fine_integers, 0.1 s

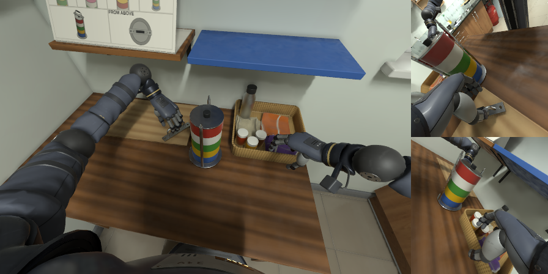R 427 -196 148, 18 17 -97, 72 65 24, 59, tips 15 10 125, 24 84 126, 7 84 126, -10 40 66, -21 39 60. L 548 229 89, 0 0 -100, 49 87 0, 43, tips 15 -18 124, 21 -76 126, 4 -76 125, -13 -77 122, -27 -79 109. Base. Head 8 52. Camera 124 11 597, 61 9 -79, 14 -99 0
42665,-19578,14776,12284,27665,3420,5915,1474,966,12486,2390,8375,12579,666,8387,12560,-972,4045,6643,-2091,3914,5959,54781,22855,8882,-7939,-30367,-10,4340,1504,-1762,12427,2080,-7616,12552,355,-7589,12501,-1269,-7666,12177,-2745,-7867,10930,0,0,0,1403,9079

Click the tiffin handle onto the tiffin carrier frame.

42680,-19584,14763,12284,27671,3425,5911,1480,968,12487,2386,8380,12572,662,8380,12555,-978,4021,6658,-2126,3960,5875,56364,22467,8768,-9256,-29990,-12,4360,1515,-1739,12428,2077,-7623,12551,358,-7595,12497,-1266,-7646,12178,-2738,-7885,10929,1,0,-1,1423,9080
